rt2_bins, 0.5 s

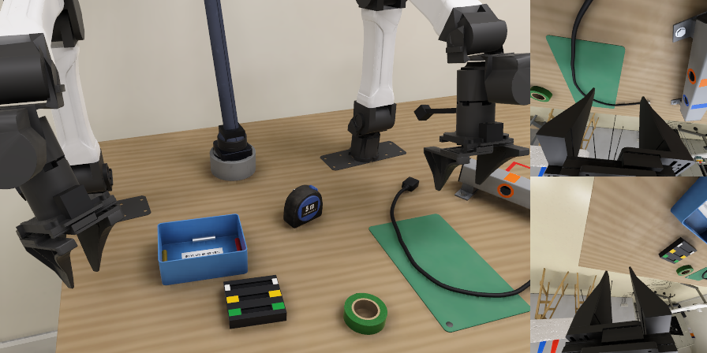R 358 -327 131, 37 21 -91, -49 87 1, 34. L 343 300 100, 32 -4 -94, 18 98 2, 75. Camera 851 -280 555, -78 32 -54, 39 92 0

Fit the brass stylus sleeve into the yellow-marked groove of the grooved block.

0 103 171 120 92 127 78 220 128 128 128 128 128 128 0
